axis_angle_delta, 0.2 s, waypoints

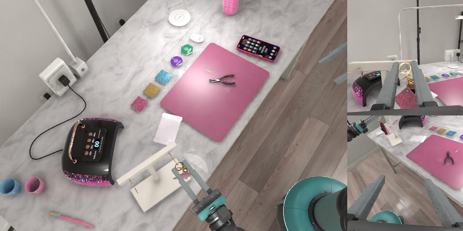R 378 -45 242, 15 83 -54, 87 -37 -32, 80. L 382 477 230, 99 8 13, 7 -100 4, 24. Camera 192 548 988, 40 -16 -90, -54 -84 -8

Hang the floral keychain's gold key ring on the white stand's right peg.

right position: 0.0 0.0 0.0
left position: 1.1 0.1 -0.9; gripper: 2.1
